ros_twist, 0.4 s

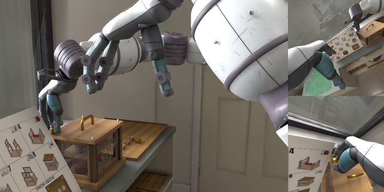R 837 225 192, -3 1 -100, 84 -53 -3, 23, tips 21 36 153, 34 80 154, 9 80 154. L 459 546 410, 0 1 -100, -100 2 0, 119, tips 21 14 152, 30 -130 154, 6 -130 154. Base. Camera 230 1171 543, 30 -93 -23, -95 -31 0

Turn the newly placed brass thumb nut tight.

right_twist: {linear: {x: 0.002, y: -0.001, z: -0.001}, angular: {x: -0.01, y: 0.00, z: 1.37}}
right_gripper: {position: 0.021}
right_thumb: {thumb_x: 0.002, thumb_y: 0.008, thumb_z: 0.000}
right_index: {index_x: 0.000, index_y: -0.005, index_z: 0.000}
right_middle: {middle_x: 0.003, middle_y: -0.009, middle_z: 0.000}
left_twist: {linear: {x: 0.000, y: 0.000, z: 0.000}, angular: {x: 0.00, y: 0.00, z: 0.00}}
left_gripper: {position: 0.119}
left_thumb: {thumb_x: 0.000, thumb_y: 0.000, thumb_z: 0.000}
left_index: {index_x: 0.000, index_y: 0.000, index_z: 0.000}
left_middle: {middle_x: 0.000, middle_y: 0.000, middle_z: 0.000}
cmd_vel: {linear: {x: 0.000, y: 0.000}, angular: {z: 0.000}}
